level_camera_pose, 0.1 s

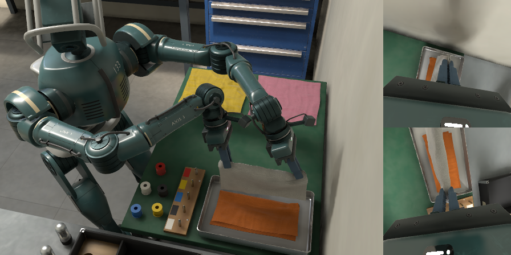R 52 895 759, 21 93 -31, -24 -25 -94, 9. L 241 892 708, 43 84 -33, -25 -25 -94, 2. Base. Camera 1076, -4 70 71, 100 6 0
R513724440521593469476475406009 L560723427543584467475475406002 B500500500

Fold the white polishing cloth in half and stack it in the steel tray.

R512725434520592465476470408005 L559723421542583462475471408000
